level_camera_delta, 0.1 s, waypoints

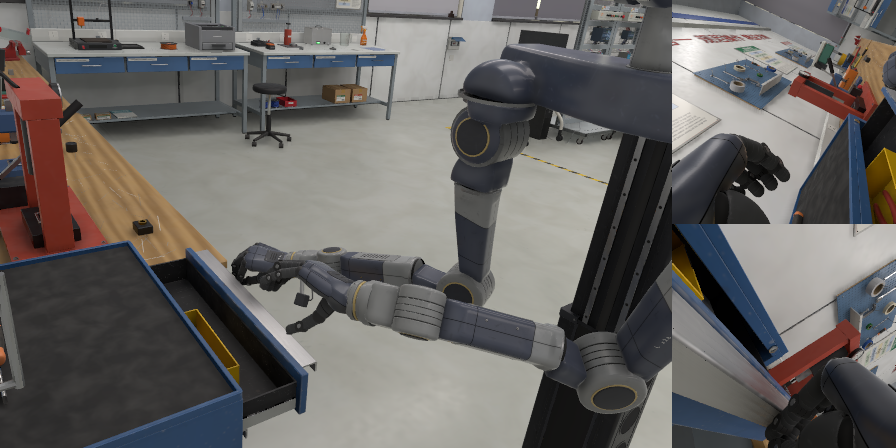R -173 666 1126, -58 72 37, -80 -60 -8, 0, tips 13 38 124, 21 46 124, 4 50 125, -12 51 122, -28 53 109. L -44 495 764, -73 67 13, 45 61 -66, 60, tips 15 -9 125, 21 -84 126, 4 -84 125, -12 -85 122, -28 -87 109. Camera 729, 3 41 91, 100 -8 0

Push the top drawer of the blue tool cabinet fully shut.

R434500453500499500501t501505499i501505501m500501501r500500500l501501500 L499500500499501500500t500500500i500500500m500500500r500500500l500500500
